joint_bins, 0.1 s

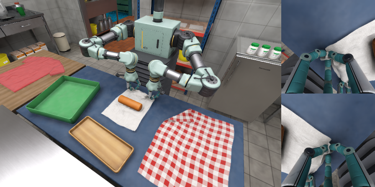R joints 86 17 -98 125 -130 102 78, 340 -22 15, 0 0 -100, -100 1 0, 16, tips 0 -6 146, 10 6 146, -25 15 146. L joints 75 40 -84 135 -141 117 53, 346 147 15, 0 -1 -100, 100 -2 0, 11, tips 0 8 146, 12 -8 146, -15 -9 146. Torso joints 303. Base. Camera 927 373 647, -63 -34 -70, -49 87 1

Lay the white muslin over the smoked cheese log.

128 128 128 128 128 128 128 21 128 129 128 128 128 128 128 128 128 128 128 128 128 128 128 128 7 128 127 128 128 128 128 128 128 128 128 128 128 128
